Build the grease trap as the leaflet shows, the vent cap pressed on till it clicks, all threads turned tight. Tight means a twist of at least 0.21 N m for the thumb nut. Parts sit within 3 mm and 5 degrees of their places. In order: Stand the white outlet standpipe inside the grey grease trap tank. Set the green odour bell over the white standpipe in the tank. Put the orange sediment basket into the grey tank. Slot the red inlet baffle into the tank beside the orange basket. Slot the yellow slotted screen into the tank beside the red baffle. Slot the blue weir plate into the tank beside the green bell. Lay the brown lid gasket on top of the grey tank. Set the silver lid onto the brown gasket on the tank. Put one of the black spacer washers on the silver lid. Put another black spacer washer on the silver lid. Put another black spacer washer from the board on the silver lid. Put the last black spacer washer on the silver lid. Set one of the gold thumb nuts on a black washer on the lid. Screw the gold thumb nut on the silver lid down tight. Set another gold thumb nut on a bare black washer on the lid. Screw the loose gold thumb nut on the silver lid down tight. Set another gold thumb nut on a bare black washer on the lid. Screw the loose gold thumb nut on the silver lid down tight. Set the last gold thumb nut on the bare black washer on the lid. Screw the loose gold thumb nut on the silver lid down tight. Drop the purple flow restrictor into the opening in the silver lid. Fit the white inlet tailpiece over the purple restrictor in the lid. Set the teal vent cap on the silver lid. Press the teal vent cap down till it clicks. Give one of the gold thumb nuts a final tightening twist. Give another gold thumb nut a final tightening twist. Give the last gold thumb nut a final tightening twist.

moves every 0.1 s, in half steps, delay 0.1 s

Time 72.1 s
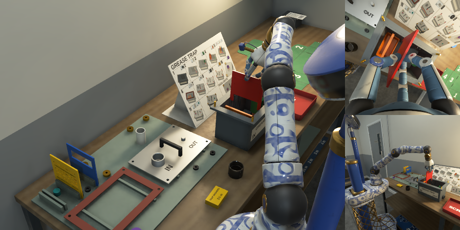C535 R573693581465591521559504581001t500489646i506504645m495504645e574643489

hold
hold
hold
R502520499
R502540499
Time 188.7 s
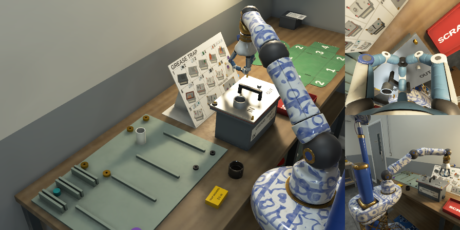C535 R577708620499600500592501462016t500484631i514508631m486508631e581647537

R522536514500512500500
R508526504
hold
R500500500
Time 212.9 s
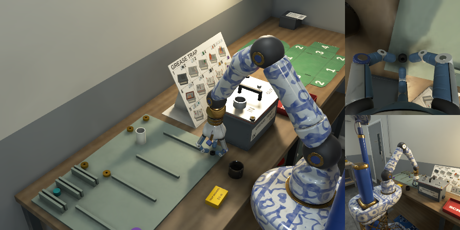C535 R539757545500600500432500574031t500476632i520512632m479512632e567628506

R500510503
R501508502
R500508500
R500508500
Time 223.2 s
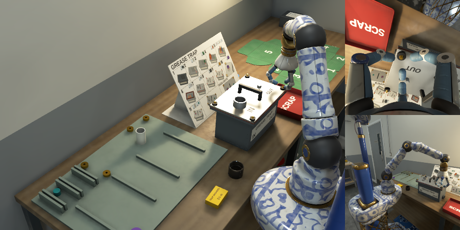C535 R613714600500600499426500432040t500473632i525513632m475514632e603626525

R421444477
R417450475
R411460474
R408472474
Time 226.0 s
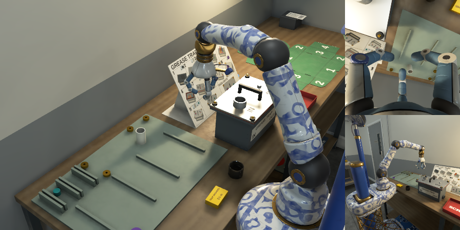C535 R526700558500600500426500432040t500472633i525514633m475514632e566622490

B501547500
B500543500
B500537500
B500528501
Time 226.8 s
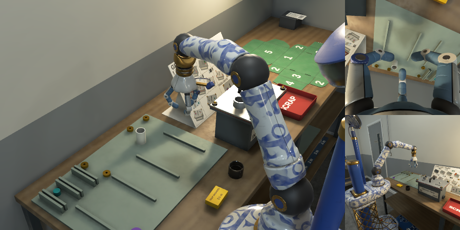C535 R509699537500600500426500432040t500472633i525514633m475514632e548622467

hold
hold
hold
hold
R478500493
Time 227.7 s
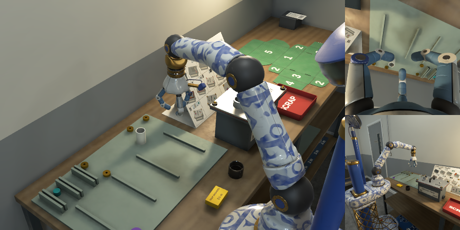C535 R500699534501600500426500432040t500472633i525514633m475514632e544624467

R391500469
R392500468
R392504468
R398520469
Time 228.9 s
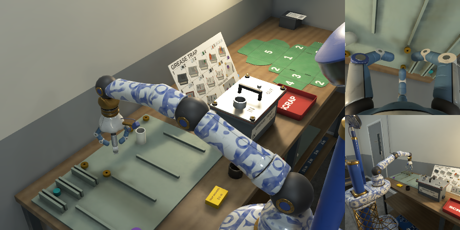C535 R446730518501600500426501432040t500472633i525514633m475514632e511659471

R462598490
R474580494
R489558498
R497530499
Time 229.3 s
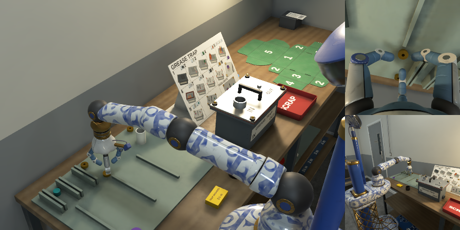C535 R438750516501600500426501432040t500472633i525514633m475514632e505677472

R500510500
hold
hold
hold
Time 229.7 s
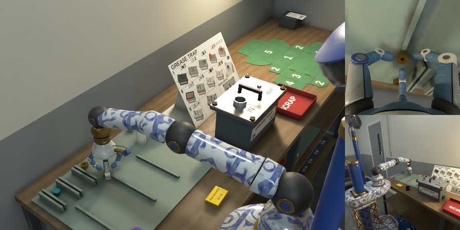C535 R438754516501600500426500432040t500472633i525514633m475514632e505679472

R498502501
R497508502501502502500
R497510502
R497508499
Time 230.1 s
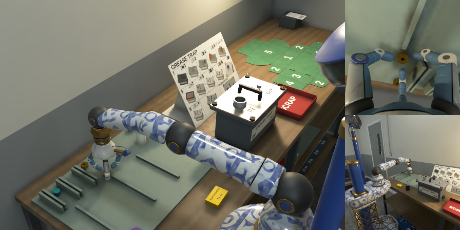C535 R437755516500600500426500433040t500472633i525514633m475514632e505680472

R497508499498500501500
R498508501
R500508500
R500508500
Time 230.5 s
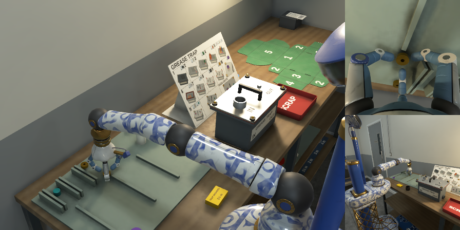C535 R437757516500600500426499433040t500472633i525514633m475514632e505682473

R500508500
R500508500
R500508500
R500508500
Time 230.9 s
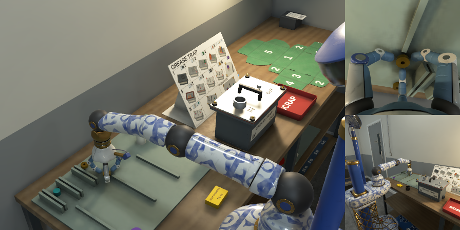C535 R437759516500600500426499433040t500472633i525514633m475514632e505683473

R500508500
R500508500
R500508500
R500500500
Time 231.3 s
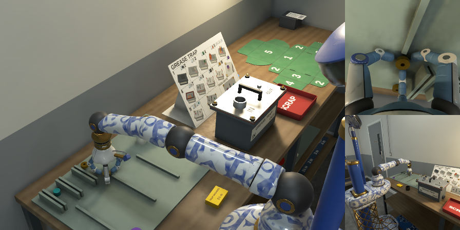C535 R437761516499600500426499433040t500472632i525514632m475514632e505684473

R500498500
hold
hold
hold
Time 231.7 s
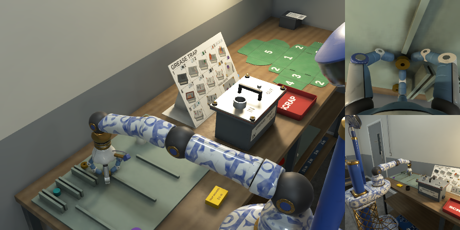C535 R437761516499600500426499433040t500472632i525514632m475514632e505684473

hold
Rt500505500i496498500m504498500
Ri491495500m509495500
Rt500505500
Ri496498500m504498500
Rt500502500i499500500m500500501
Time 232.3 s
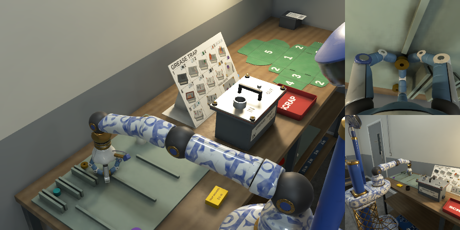C535 R437760516499600500426499433026t500477633i518510633m482510633e505684473

Rt500502498i494496496m506497496
Rt500507495i486492491m514492491
Rt500512492i481489485m519489485
Ri482490487m517490487
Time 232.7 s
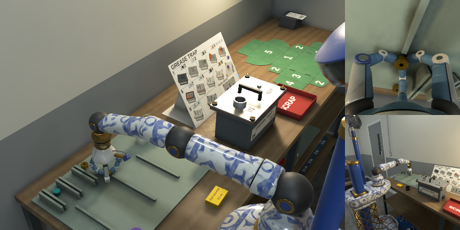C535 R437761516499600500426499433022t500478632i516509631m484509631e505684473

Rt500511493i484491489m516491489
Ri485492490m515491490
Ri486492490m514491490
Rt500510494
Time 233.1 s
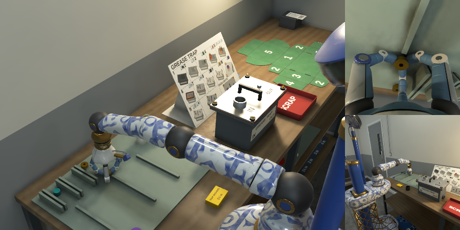C535 R437761516499600500426499433022t500479631i515509631m485509631e505684473

Ri486492491
Rt500509495i487492491m513492491
hold
hold
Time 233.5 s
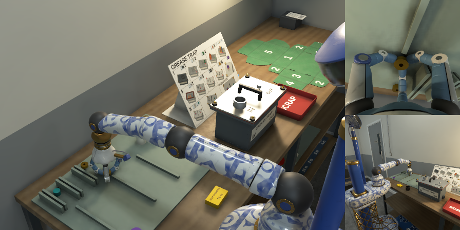C535 R437761516499600500426499433022t500478631i516508631m485509631e505684473

Ri487493491m512492491
Ri487493492
Rm512492492
Ri488493492
R503488501
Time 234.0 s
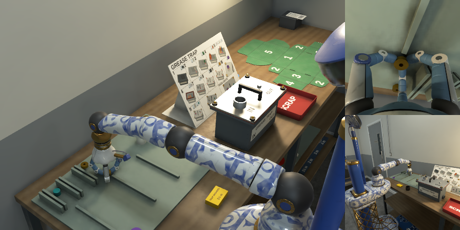C535 R437761516499600500426499433022t500478631i516509631m485509631e505684473

R507468503t500508495i489494492m511493492
R521448505i489494493m510493493
R547434511i490494493
R567426519
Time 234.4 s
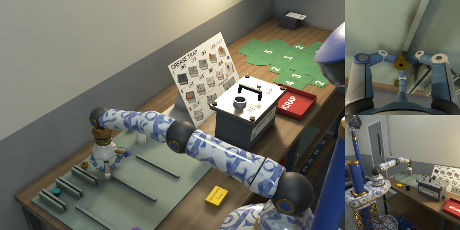C535 R438755517499600500426499433022t500478631i516509631m484508631e506677473

R576422522
R575424521
R576424522
R578422521
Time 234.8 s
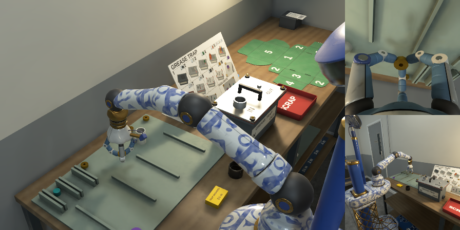C535 R454739521499600500426499433022t500478631i516508631m484508631e516653473

R578422521
R578422521
R576424522
R580428525
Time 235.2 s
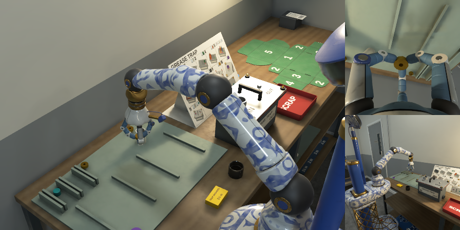C535 R470722525499600500426499433022t500478631i516508631m484508631e528637471

R586438526t500507496i491494494m509493494
R591456527
R595474529501500497500
R589488526
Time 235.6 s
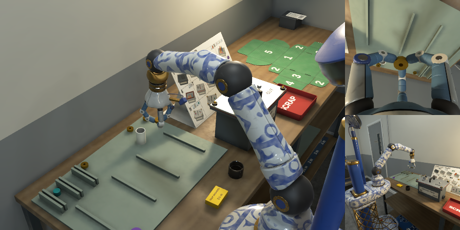C535 R489709530499600500426499433022t500478632i516508631m484508631e540628469

R570496520
R546500514
R521500505
hold
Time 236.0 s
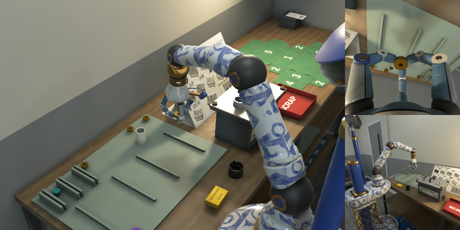C535 R504708535499600500426499433022t500478632i516508631m484508631e547624469

hold
hold
B500506500
B500515500
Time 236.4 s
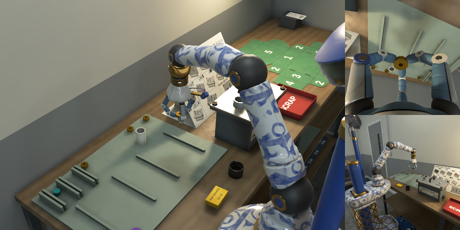C535 R505708535500600500426500433022t500478632i516508631m484508631e547624469

B500521499
B500516499
hold
hold
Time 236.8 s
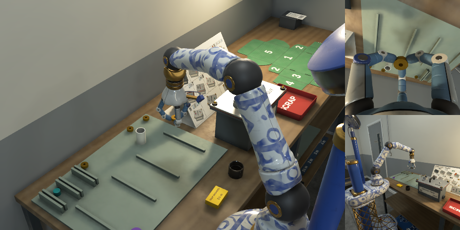C535 R500708529500600500426500433022t500478632i516508631m484508631e543624463

hold
hold
hold
hold
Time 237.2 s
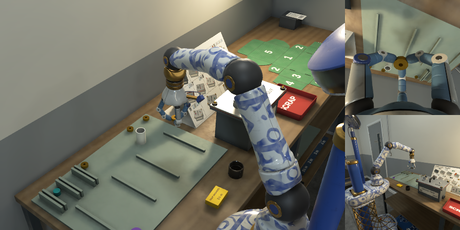C535 R501708530500600500426500433022t500478632i516508631m484508631e543624463

R527500508
R556500517
R585498524
R600500528
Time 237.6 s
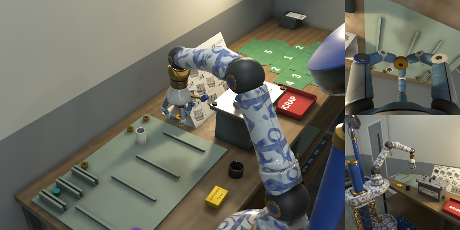C535 R507708531500600500426500433022t500478632i516508631m484508631e546623463

R605500529
R605500529
R611500530499500498500
R608498529
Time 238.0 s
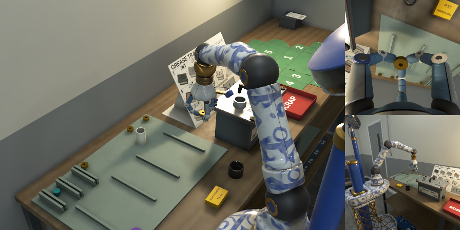C535 R529708538499600500426499433022t500478632i516508631m484508631e554620464

R608498529
R608498529
R608500529
R602504527t500508495i492494495m508493494
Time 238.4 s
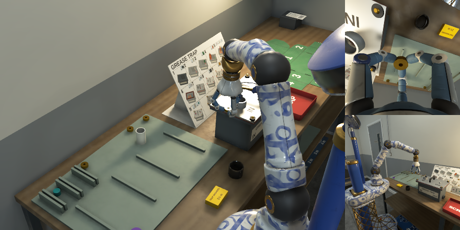C535 R552708544500600499426499433022t500478632i516508631m484508631e561621467

R571520518
R536532509
R512524504
hold
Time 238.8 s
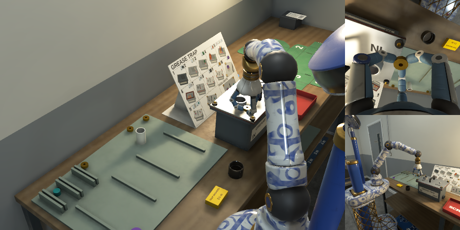C535 R568712548500600499426499433023t500477631i516508632m484508631e566623472

R500500500
hold
hold
R504500499
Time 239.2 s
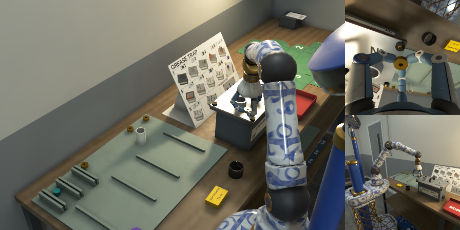C535 R568713548500600499426499433023t500477631i516508632m484508631e566623472

R508502497
R510504498
R509504499
R508504497
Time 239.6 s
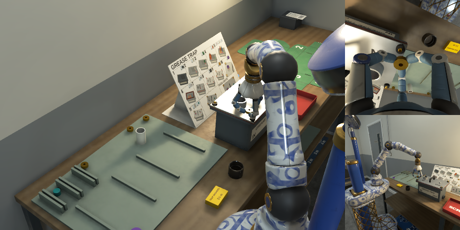C535 R570714548500600499426499433023t500477631i516508632m484508631e567623472

R508504497
R510504498502500499500
R510504498
R509504499
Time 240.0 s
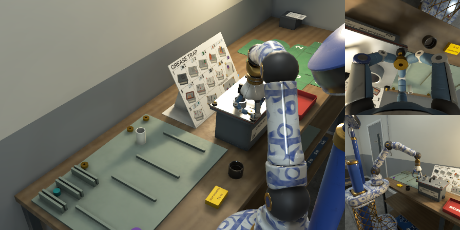C535 R572715547500600500426500433023t500477631i516508632m484508631e567623472

R509504499
R506506498
R503508498
R502510499
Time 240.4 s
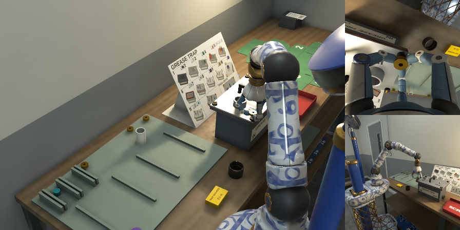C535 R574716547500600500426500433023t500477631i516508632m484508631e568623472

R500510500
R500510500
R500498500
hold
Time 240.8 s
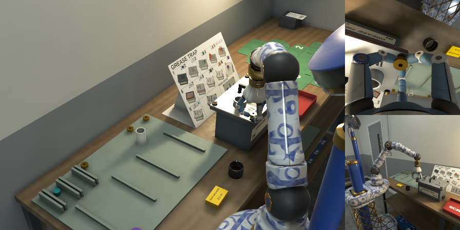C535 R574718547500600500426500433022t500477631i515508631m484507631e568623472

hold
hold
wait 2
R499500498500512500500
R499502498500532500500t500509495i493493495
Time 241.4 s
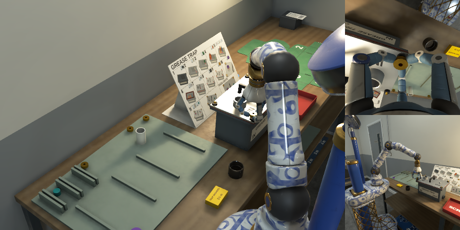C535 R574717547500600500425500434022t500477631i515508631m484507631e568623472

R500502500500564500500
R500502500500590500500
R500502497500604500500
R500502497500608500500
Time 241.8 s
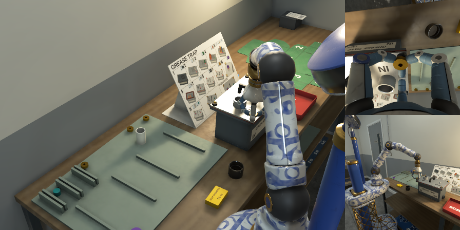C535 R574717547501600500402500480022t500477631i516507631m484508631e566623472

R502502496500608500500
R501502494500606500500
R501502494500608500500
R501502494500608500500
